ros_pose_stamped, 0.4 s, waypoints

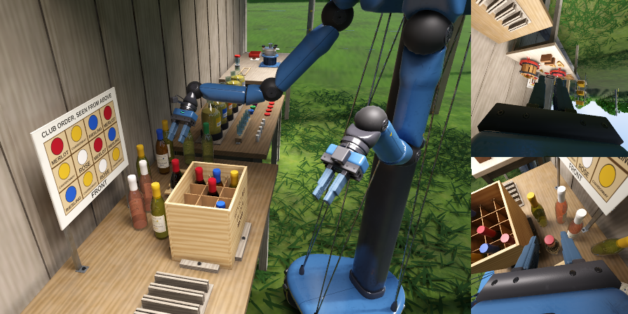R 699 -320 325, 50 49 -71, 70 -71 0, 44. L 443 391 454, 71 34 -62, -43 90 -1, 20. Base. Camera 832 980 922, -25 -85 -47, -96 29 -2
right_pose: {position: {x: 0.6986, y: -0.3200, z: 0.3251}, orientation: {x: -0.856, y: -0.350, z: -0.353, w: 0.143}}
right_gripper: {position: 0.0439}
left_pose: {position: {x: 0.4433, y: 0.3906, z: 0.4536}, orientation: {x: -0.201, y: 0.878, z: 0.094, w: 0.424}}
left_gripper: {position: 0.0200}
base: {forward: 0.0000, left: 0.0000, turn_left: 0.000}

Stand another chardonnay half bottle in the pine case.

right_pose: {position: {x: 0.6988, y: -0.3195, z: 0.3252}, orientation: {x: -0.856, y: -0.350, z: -0.353, w: 0.143}}
left_pose: {position: {x: 0.4434, y: 0.3910, z: 0.4534}, orientation: {x: -0.202, y: 0.878, z: 0.094, w: 0.424}}
base: {forward: 0.0205, left: -0.0585, turn_left: 0.224}
